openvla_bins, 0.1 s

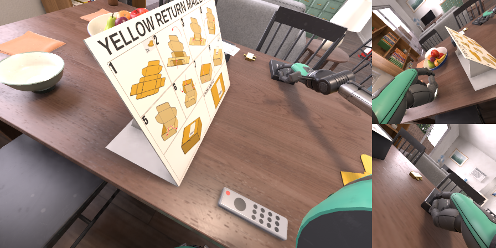R 395 -168 687, -12 26 96, 10 -96 27, 0, tips 33 76 96, 29 114 120, 6 40 64, -10 38 59, -22 37 55. L -246 -90 96, -12 52 85, -24 81 -53, 0, tips 33 -78 95, 29 -110 122, 5 -40 64, -10 -38 58, -22 -38 54. Base. Head -26 33. Camera 1114, 15 -62 -77

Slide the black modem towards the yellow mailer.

127 135 121 128 124 121 0 128 128 128 128 127 129 128 128 128 128 128 128 128 128 128 128 128 128 128 128 128 0 128 128 128 128 128 128 128 128 128 128 128 128 128 128 128 128 128 128 128 128
